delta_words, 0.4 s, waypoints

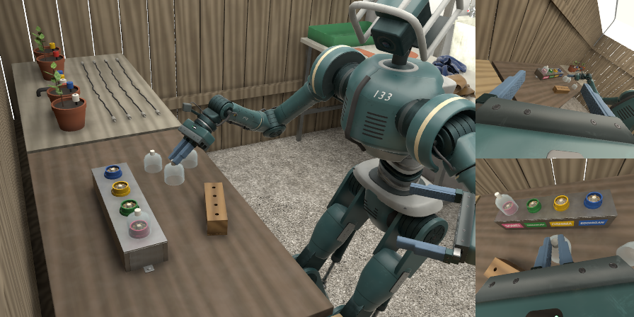R -160 687 1190, -62 60 -50, -62 0 78, 14. L 314 466 641, -90 7 44, 40 -32 86, 110. Base. Camera 825, 2 50 87, 100 -4 0

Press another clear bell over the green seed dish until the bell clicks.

R left 77 up 43 near 123 tipnear 1 ccw 7 close 7 L right 0 B500500500
